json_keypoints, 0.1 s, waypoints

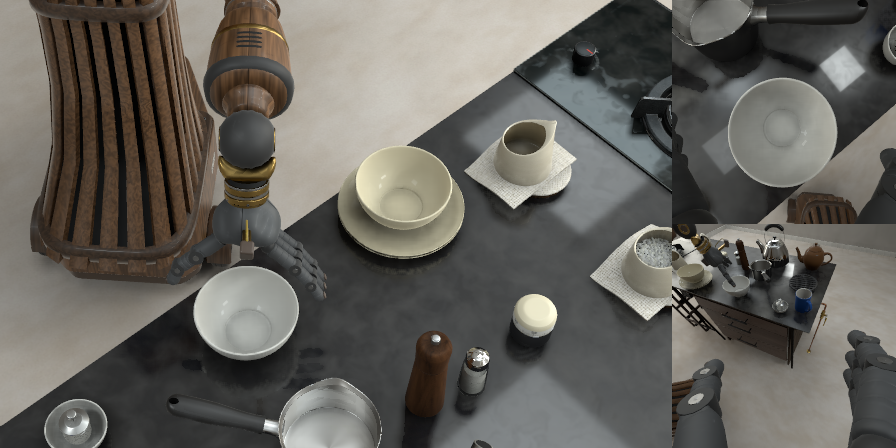R 688 -267 1118, 29 75 -60, 95 -32 5, 126, tips 0 -75 145, 23 74 147, 0 74 147, -23 74 147. L 636 362 871, 41 0 -91, 4 -100 2, 126, tips 0 102 125, 23 -102 128, 0 -102 128, -23 -102 128. Camera 1468 511 2202, -58 -2 -81, -6 100 2
{"right": {"points": [653.6, -357.0, 1190.0, 618.6, -243.9, 1114.4, 756.9, -290.3, 1122.2], "thumb": [0.0, -75.3, 145.1], "index": [23.0, 73.6, 146.7], "middle": [0.0, 73.6, 146.7], "ring": [-23.0, 73.6, 146.7]}, "left": {"points": [587.6, 361.9, 980.6, 639.0, 288.7, 872.3, 633.5, 434.7, 869.6], "thumb": [0.0, 101.8, 125.0], "index": [23.0, -102.4, 128.4], "middle": [0.0, -102.4, 128.4], "ring": [-23.0, -102.4, 128.4]}}

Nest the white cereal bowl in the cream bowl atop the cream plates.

{"right": {"points": [653.7, -356.9, 1189.7, 618.8, -243.7, 1114.1, 757.1, -290.1, 1121.9]}, "left": {"points": [594.7, 361.4, 953.1, 646.7, 289.0, 844.6, 639.3, 434.9, 842.0], "thumb": [0.0, 103.3, 124.2], "index": [23.0, -102.8, 128.3], "middle": [0.0, -102.8, 128.3], "ring": [-23.0, -102.8, 128.3]}}
